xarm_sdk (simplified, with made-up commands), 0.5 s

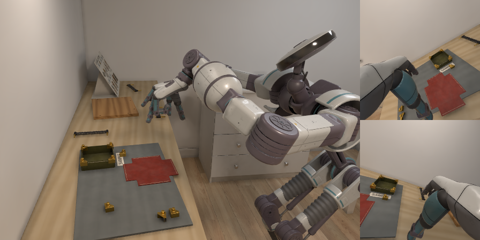R 709 -355 187, 33 8 -94, 90 -34 29, 83, tips 21 -14 152, 22 125 154, 8 55 93. L 737 -30 268, 0 0 -100, -100 0 0, 83, tips 22 14 152, 22 -126 154, 8 -54 93. Base. Camera 995 1091 744, -25 -89 -39, -96 26 3
right.set_servo_cartesian([709.5, -355.1, 187.5, 162.9, -10.9, 72.6])
right.set_gripper_position(596)
right.move_thumb(21.4, -13.8, 151.8)
right.move_index(22.1, 125.3, 154.2)
right.move_middle(8.3, 54.7, 93.0)
left.set_servo_cartesian([736.5, -29.5, 268.2, 179.9, 0.0, -90.0])
left.set_gripper_position(595)
left.move_thumb(21.6, 13.7, 151.9)
left.move_index(22.0, -125.6, 154.1)
left.move_middle(8.1, -54.4, 93.0)
base.move(0.0, 0.0, 0.0)

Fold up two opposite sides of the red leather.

right.set_servo_cartesian([686.3, -326.0, 172.6, 170.4, -1.6, 77.5])
right.set_gripper_position(598)
right.move_thumb(21.2, -13.5, 151.9)
right.move_index(21.9, 129.5, 152.5)
right.move_middle(8.3, 54.7, 92.9)
left.set_servo_cartesian([736.3, -29.7, 268.0, 179.9, 0.0, -90.0])
left.set_gripper_position(594)
left.move_thumb(21.5, 13.5, 151.9)
left.move_index(21.9, -129.7, 152.5)
left.move_middle(8.1, -54.4, 92.8)
base.move(0.0, 0.1, 0.0)
